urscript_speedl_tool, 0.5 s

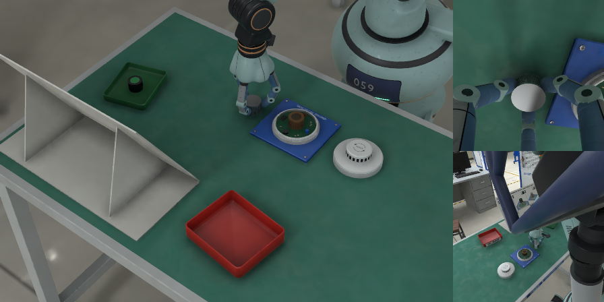R 28 1147 1258, 0 100 0, 54 0 -84, 35, tips 0 -25 146, 22 13 146, -22 13 146. Base. Camera 1172, -2 72 69, 100 3 0

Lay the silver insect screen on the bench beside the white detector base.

speedl(in_tool([-0.001, 0.000, 0.004, 0.00, 0.00, 0.00]), a=5)
rq_move(179)
set_thumb([0.000, -0.035, 0.011])
set_index([0.040, 0.024, 0.017])
set_middle([-0.039, 0.023, 0.015])
set_base([0.000, 0.000, 0.000])
